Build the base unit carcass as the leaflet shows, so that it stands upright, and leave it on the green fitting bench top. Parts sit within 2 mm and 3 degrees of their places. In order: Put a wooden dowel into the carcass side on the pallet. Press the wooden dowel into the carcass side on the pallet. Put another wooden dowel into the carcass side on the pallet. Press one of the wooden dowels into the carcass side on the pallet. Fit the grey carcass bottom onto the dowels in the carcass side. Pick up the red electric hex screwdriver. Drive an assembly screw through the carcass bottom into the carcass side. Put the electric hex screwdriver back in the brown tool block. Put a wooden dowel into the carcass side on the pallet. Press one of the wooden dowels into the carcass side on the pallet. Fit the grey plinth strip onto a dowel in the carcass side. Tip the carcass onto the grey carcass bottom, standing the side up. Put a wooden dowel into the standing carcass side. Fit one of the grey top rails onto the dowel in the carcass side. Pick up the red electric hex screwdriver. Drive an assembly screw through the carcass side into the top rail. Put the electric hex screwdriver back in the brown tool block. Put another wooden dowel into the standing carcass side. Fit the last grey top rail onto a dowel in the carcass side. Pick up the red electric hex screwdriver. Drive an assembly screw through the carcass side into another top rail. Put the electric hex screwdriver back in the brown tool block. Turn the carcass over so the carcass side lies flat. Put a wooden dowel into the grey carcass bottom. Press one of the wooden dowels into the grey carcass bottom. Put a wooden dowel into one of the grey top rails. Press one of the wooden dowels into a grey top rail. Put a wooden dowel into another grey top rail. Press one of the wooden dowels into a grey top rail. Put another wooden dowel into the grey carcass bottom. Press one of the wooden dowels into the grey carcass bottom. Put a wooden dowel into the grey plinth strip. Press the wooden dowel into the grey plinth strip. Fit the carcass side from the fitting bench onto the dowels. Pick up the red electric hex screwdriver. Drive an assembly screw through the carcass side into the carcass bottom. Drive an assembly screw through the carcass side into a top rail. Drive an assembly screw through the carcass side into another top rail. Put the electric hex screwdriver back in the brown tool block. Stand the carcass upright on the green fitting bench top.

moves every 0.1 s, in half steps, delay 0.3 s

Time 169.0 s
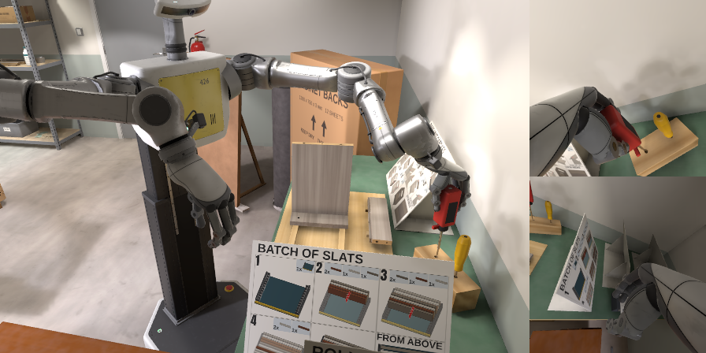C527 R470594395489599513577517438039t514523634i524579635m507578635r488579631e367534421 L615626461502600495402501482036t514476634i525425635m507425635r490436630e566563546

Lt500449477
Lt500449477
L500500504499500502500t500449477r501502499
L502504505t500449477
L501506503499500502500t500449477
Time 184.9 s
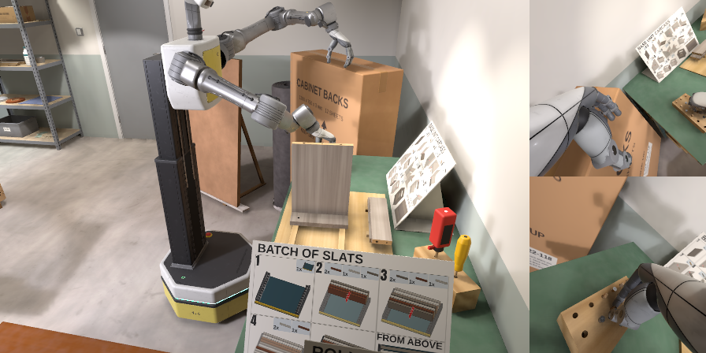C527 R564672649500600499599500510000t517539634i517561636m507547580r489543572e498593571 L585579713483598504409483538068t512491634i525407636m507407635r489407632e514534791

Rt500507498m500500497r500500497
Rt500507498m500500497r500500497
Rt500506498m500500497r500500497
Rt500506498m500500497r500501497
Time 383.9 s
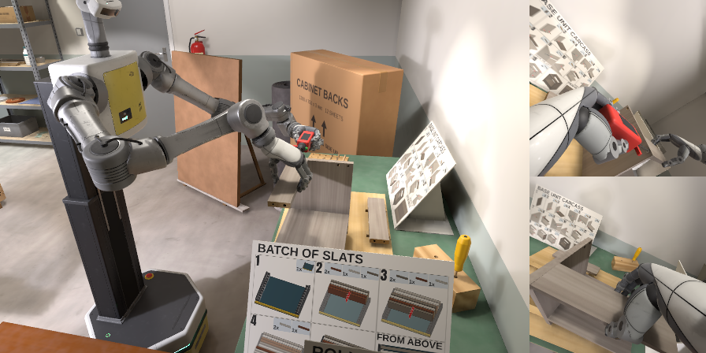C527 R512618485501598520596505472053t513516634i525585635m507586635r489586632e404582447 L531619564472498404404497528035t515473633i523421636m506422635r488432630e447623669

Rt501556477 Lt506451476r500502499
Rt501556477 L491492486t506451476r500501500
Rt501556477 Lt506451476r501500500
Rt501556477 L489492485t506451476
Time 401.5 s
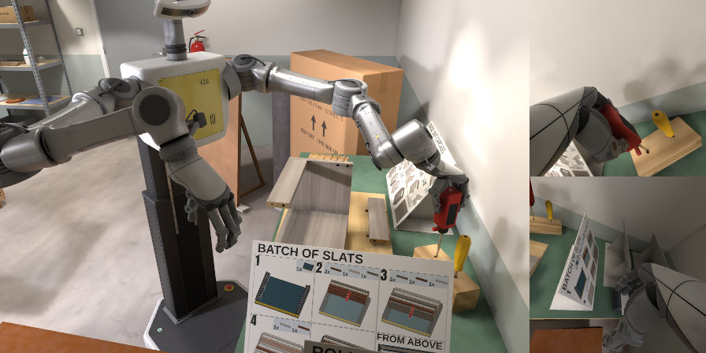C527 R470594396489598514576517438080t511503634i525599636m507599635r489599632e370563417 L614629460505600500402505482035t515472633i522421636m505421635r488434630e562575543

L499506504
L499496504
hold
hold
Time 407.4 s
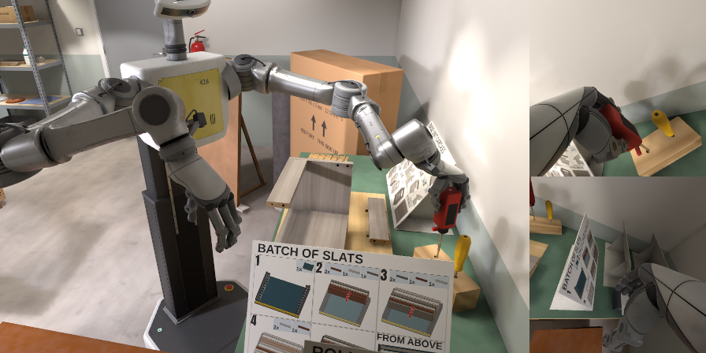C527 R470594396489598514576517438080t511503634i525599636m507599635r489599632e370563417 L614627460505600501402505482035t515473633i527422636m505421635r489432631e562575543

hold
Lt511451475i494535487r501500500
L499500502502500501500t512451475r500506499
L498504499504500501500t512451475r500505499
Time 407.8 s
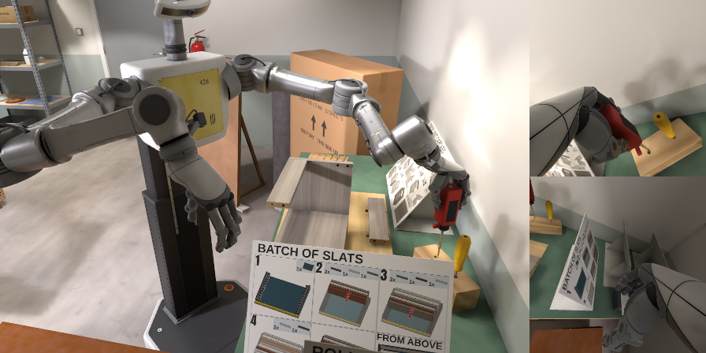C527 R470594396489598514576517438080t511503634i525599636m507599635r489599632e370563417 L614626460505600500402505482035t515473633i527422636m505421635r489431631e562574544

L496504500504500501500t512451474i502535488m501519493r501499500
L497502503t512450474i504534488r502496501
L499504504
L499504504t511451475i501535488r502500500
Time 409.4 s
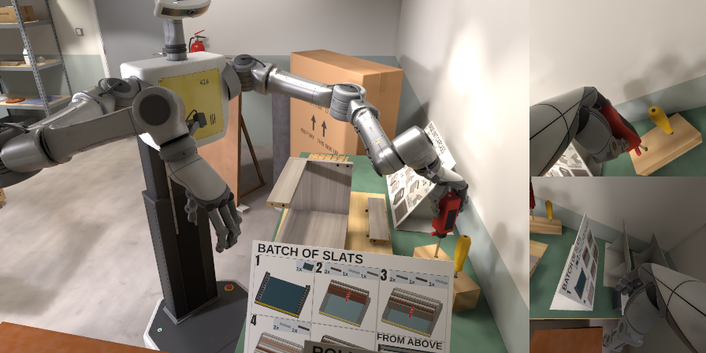C527 R470594396489598514576517438080t511503634i525599636m507599635r489599632e370563417 L614632459504600502402504482035t515473633i518421636m505422635r488436630e561577541

L499512504t513450474i500535487r501500500
L499534504t513450474r500501500
L499542504t513450474
L497538501t513450474r500498501
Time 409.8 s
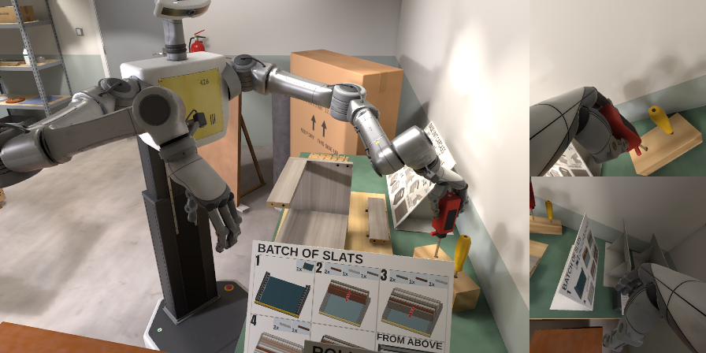C527 R470594396489598514576517438080t511503634i525599636m507599635r489599632e370563417 L614633460504600502402504482035t515472633i522421636m506421635r489434630e560578541

L497528503t513450474r500496501
L497518503t513450474
L496510505t513450474
Lt513450474r500499500
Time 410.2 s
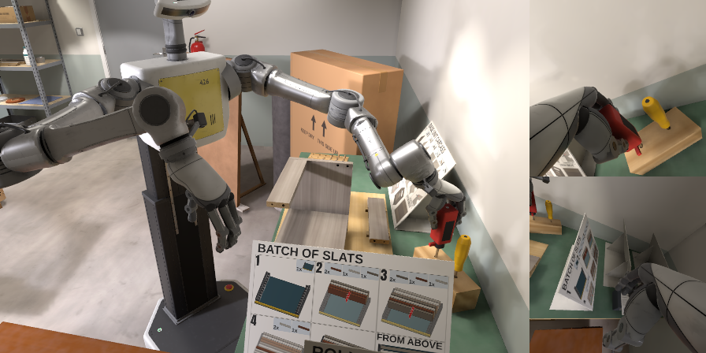C527 R470594396489598514576517438080t511503634i525599636m507599635r489599632e370563417 L614642459504600503402504482035t515473633i523421636m506421635r488434630e559583540

L499496504t513450474r501500500
Lt513450474
L499498504t512453477i499532489m499519493
Lt506477494i500515497m499509498r499500500
L497498503t500501500i499500500m501500500
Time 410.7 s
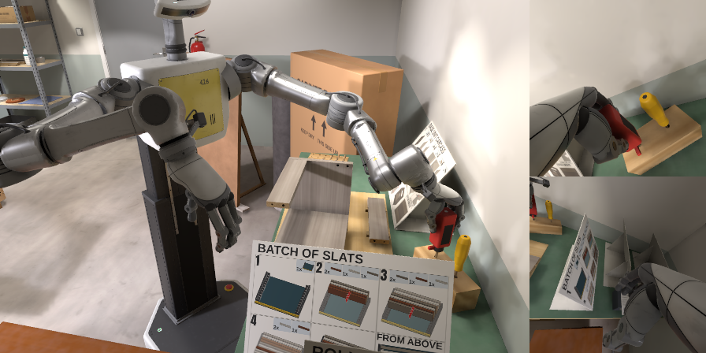C527 R470594396489598514576517438080t511503634i525599636m507599635r489599632e370563417 L614644460504600502402505482035t515473633i523421636m506421635r489434630e558584540

Li499499500m501499500r500499500
Lr500498500
Lt500500499i500499500m500499500r500497500
Lt500501500i500499500m500499500r500496500
Lt499505500i500495500m500495500r500491501
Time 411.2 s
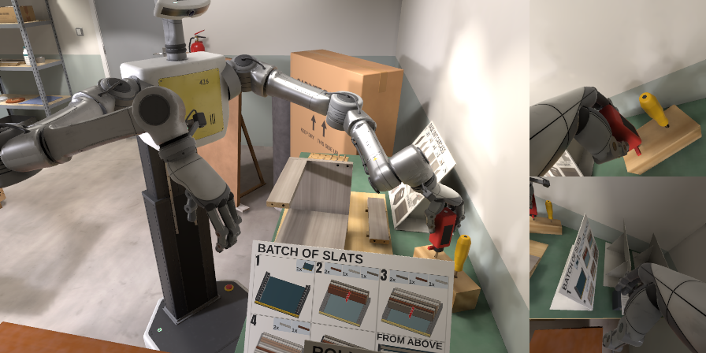C527 R470594396489598514576517438080t511503634i525599636m507599635r489599632e370563417 L614644459504600502402505482040t514475633i522419636m506419636r488434630e558584540

Lt498509500i501492499m500491499r501487501
Lt498511500i502491499m500489499r501479501
Lt498510501i502491500m500490500r501475500
Lt499508501i501494500r500486500
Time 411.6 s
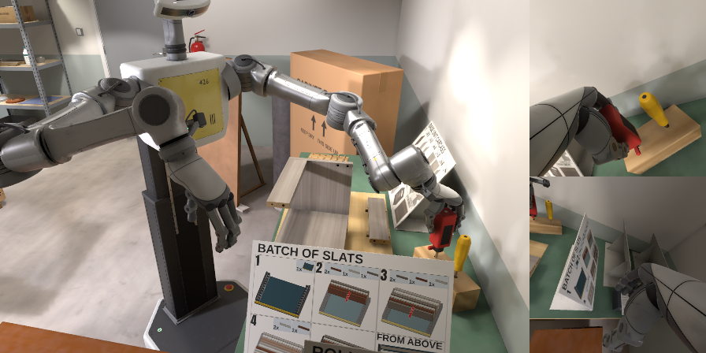C527 R470594396489598514576517438080t511503634i525599636m507599635r489599632e370563417 L614644459504600502402504482049t514480633i523414636m506414635r488425630e558584540

Li500498500r500496500
Li500501500m500501500
hold
Lm500502500r500501500
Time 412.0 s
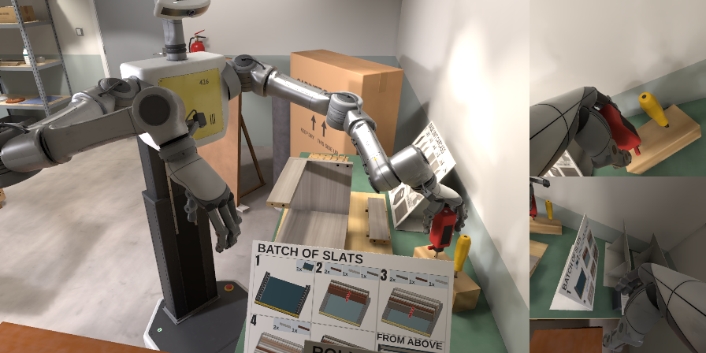C527 R470594396489598514576517438080t511503634i525599636m507599635r489599632e370563417 L614644459504600502402504482070t512491634i524406636m506405635r489405631e558584540

Lt500499500m500502500
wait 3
Rt500498500i499503500m499491498r500496500
Rt499494501i496507501m499467485r499478494
Rt498489500i493511499m499455466r499452474
Rt498489499i493509498m501461453r500450449
Rr502470448
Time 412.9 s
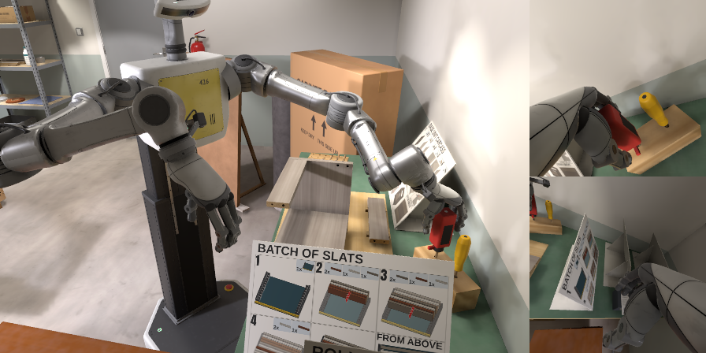C527 R470594396489598514576517438077t510501634i524603636m506586632r488592631e370563417 L614644459504600502402504482068t512491634i524407636m506407635r489406631e558584540

Ri498503499m501494484
Rm500498493r501501490
Rm500500494r500500497
hold
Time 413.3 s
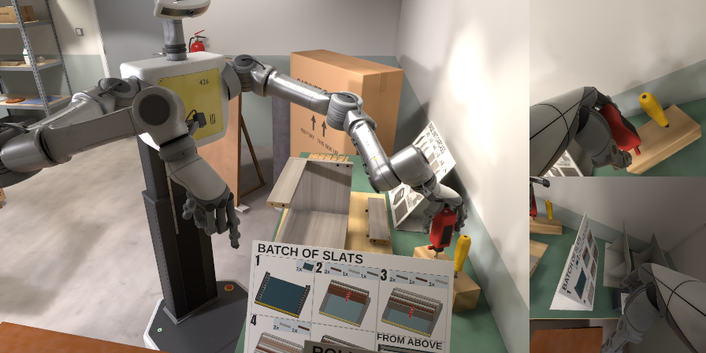C527 R470594396489598514576517438073t509490633i517612634m507547586r489544574e370563417 L614644459504600502402504482068t512491634i524407636m506407635r489406631e558584540

hold
R499494504t501505501i500492502 L499470504e501480492
R499490504t501509501i499489502 L499442504
Rt502511501i500487501 L500426504
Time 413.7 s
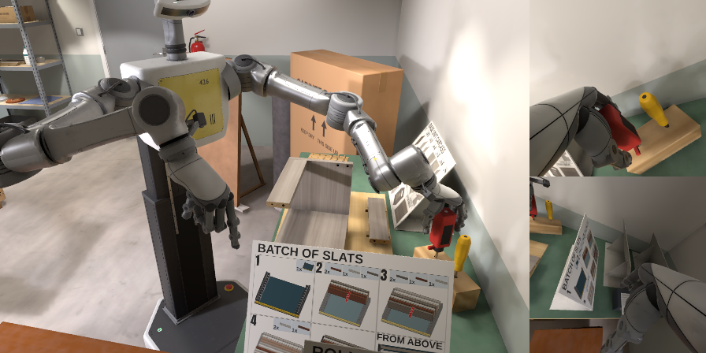C527 R470594396489598514576517438074t509490633i517612634m507547580r489544572e370563417 L614644459504600502402504482068t512491634i524407636m506407635r489406631e558584540

Rt502511500i500489500 L498426506
Rt502510500i500491500 L492428510501506503500
R501498503t502510500i500491500 L486434518500516504500
Rt502510500i500490500 L474444529502530507500e530466555
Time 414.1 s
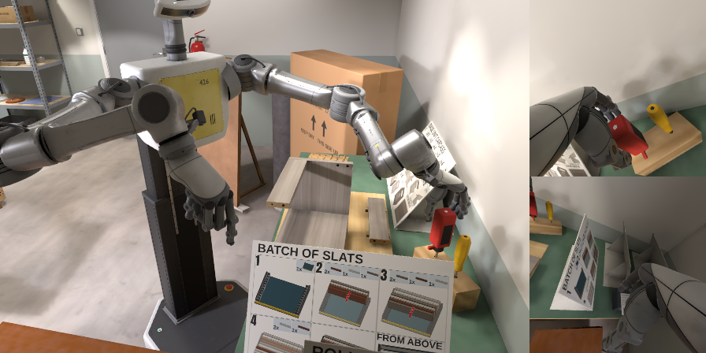C527 R470593397489598514576517438054t511502634i516598636m507547580r489544571e370563417 L614630460504600502402505482067t512491634i524407636m506407635r489406631e561577541

Rt502511500i500490500 L463454541503540510500
Rt502510500i500490500 L458458548503546510500
Rt502509500i500490500 L455458549502548511500
Rt501508500i500489499 L454460547502548511500
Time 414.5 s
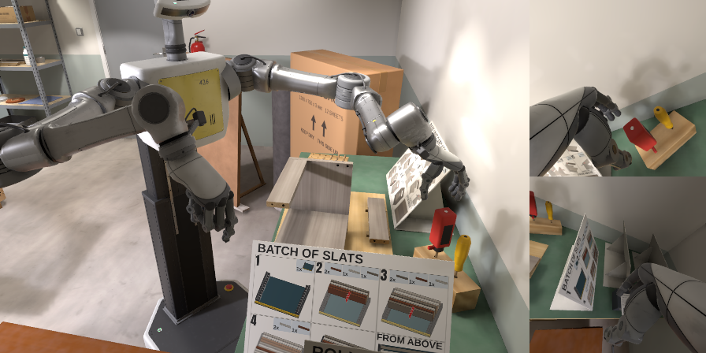C527 R470593396489598514576517438036t513514634i516586636m507547580r489544571e370563417 L608618465501600503400501503067t512491634i524407636m506407635r489406631e568569554

Rt501507500i500489499 L455460545502548511500
Rt501508500i500494500 L455460545502548511500e513470567
Rt502509500i500496500 L455460545502548511500e508470563
Rt501505500i500496500 L455460545502548511500e505472560
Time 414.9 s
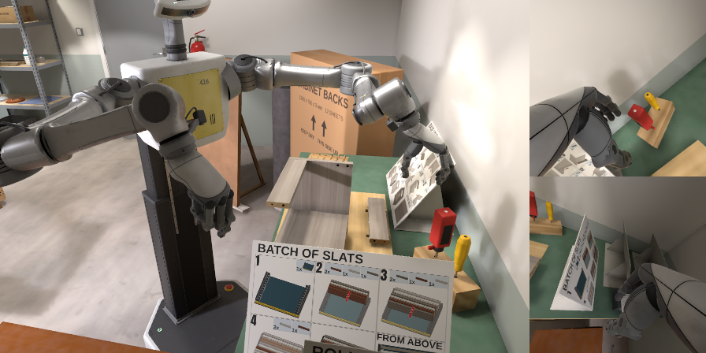C527 R470593397489598514576517438019t514525634i517573635m507547580r489544571e370563417 L598609475496600505408494538067t512491634i524407636m506407635r489406631e573564573

Rt501503500 L455460545504548512500
Rt500499500i500499500 L455454545502548511500
Rt501510497i501490497m500500499r500500498 L456446543502546511500
Rt500501500i500499500m500500501r501500500 L466428532503534510500
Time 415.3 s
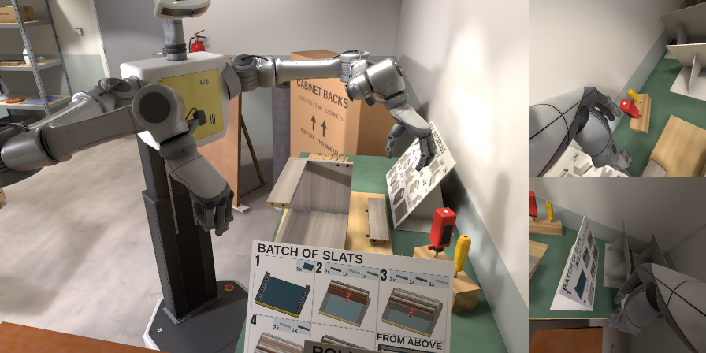C527 R470593397489598514576517438009t516532634i517568635m507547580r489544571e370563417 L588600484491599509428487568067t512491634i524407636m506407635r489406631e574557587

Rt500501500i500499500m500500501r500500501 L479416520502520505500
Rt500509497i501491497m500500498r500500499 L490426509
Rt500498501i500502501m500501500r499500500 L497450503
Rt500502500i500499500m500501500 L497474501499500502500
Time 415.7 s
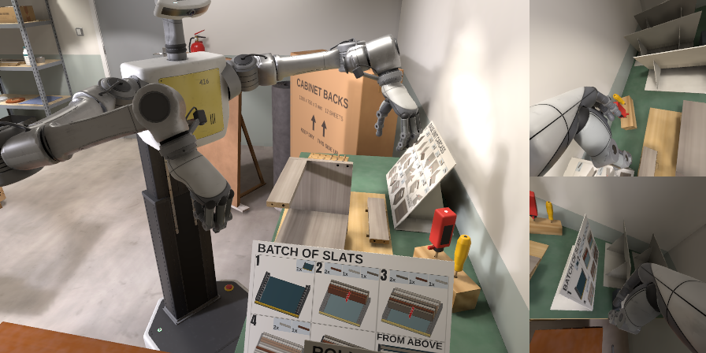C527 R470593397489598514576517438004t516535633i517564635m507547580r490543571e370563417 L581586491489599513449483584067t512491634i524407636m506407635r489406631e573550594

Rt499494502i499508502m500500502r500500501
Ri499504501 L499498502
hold
hold
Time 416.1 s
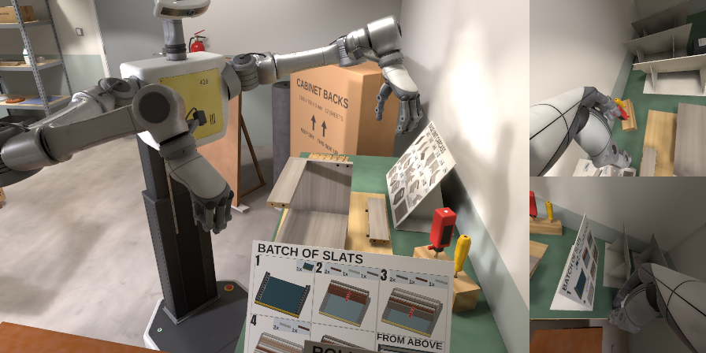C527 R470593396489598514576517438002t516537633i517563635m507548580r489543571e370563417 L581579491489598513449483585067t512491634i524407636m506407635r489406631e573547594

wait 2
L497500501
hold
L497498501
hold
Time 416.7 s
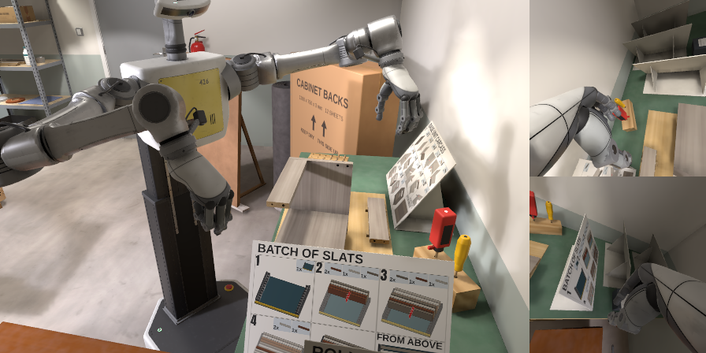C527 R470593397489598514576517438006t516534634i517566636m507547581r489544571e370563417 L581579491488598513450483585067t512491634i524407636m506407635r489406631e573547593

hold
B499502502
B496507507
B491515515
B486523523
B481530531
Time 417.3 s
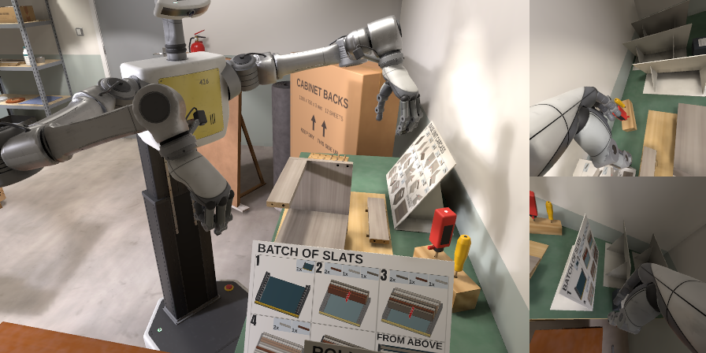C527 R471594397489598514577517438006t516534634i517566636m507547581r489544571e372563418 L581579492488598513449483584067t512491634i524407636m506407635r489406631e573547596

B476536538
B473542544
B470547549
B467551553
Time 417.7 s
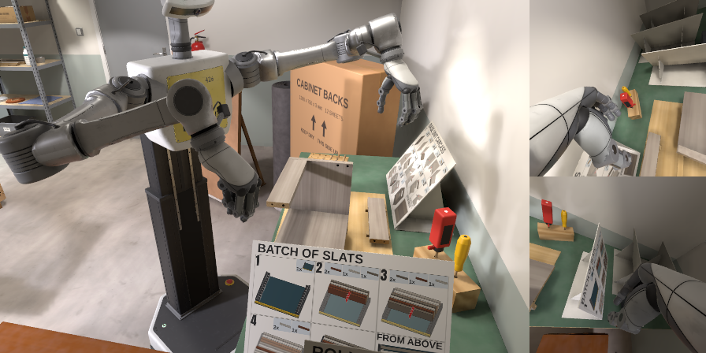C527 R488593415488598513581517444006t516534634i517566636m507547581r489544571e390563429 L590579518487598512442483580067t512491634i524407636m506407635r489406631e574547625

B464554557
B462556559
B462557560
B463556560
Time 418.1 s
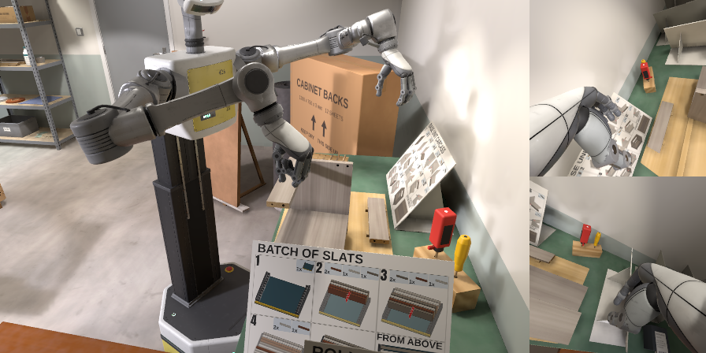C527 R517594451486598511589517458006t516534634i517566636m507547581r489544571e419563452 L602579569486598510431483570067t512491634i524407636m506407635r489406631e569547675

B463555559
B464553556
B467549552
B471545548
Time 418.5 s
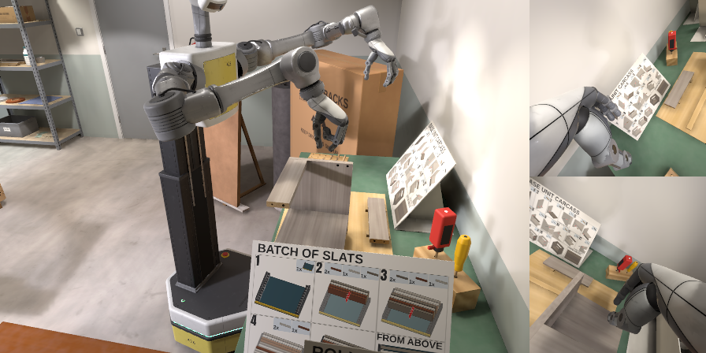C527 R544593502484598508595517475006t516534634i517566636m507547581r489544571e447563483 L605579633484598507419483556067t512491634i524407636m506407635r489406631e554547729

B474541542
B478534535
B482528529
B488520522
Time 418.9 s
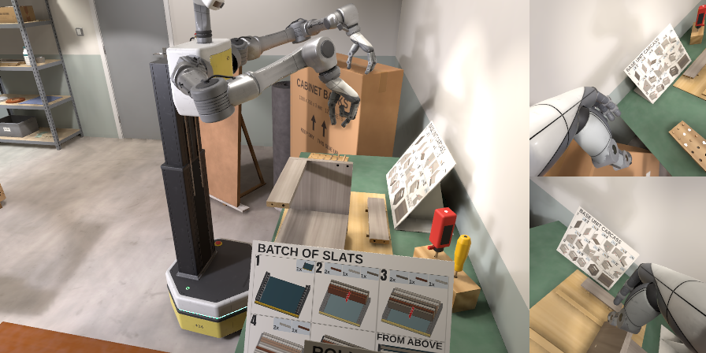C527 R558593547483598505598517490006t516534634i517566636m507547581r489544571e465563511 L599579686483599504411483543067t512491634i524407636m506407635r489406631e534547770

B493513514
B497505505
hold
hold
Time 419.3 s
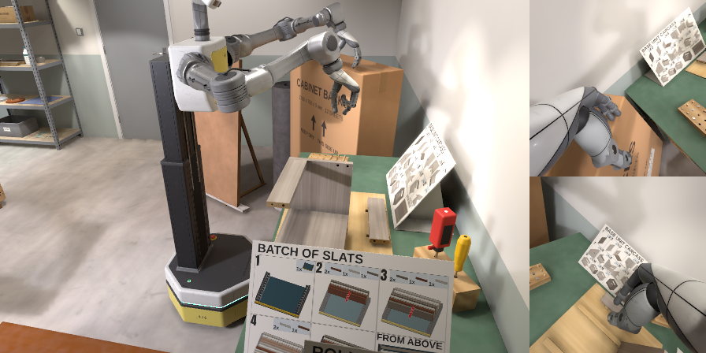C527 R563593571483598503598517498006t516534634i517566636m507547581r489544571e472563525 L592579713483599503408483536067t512491634i524407636m506407635r489406631e523547789

hold
hold
hold
hold
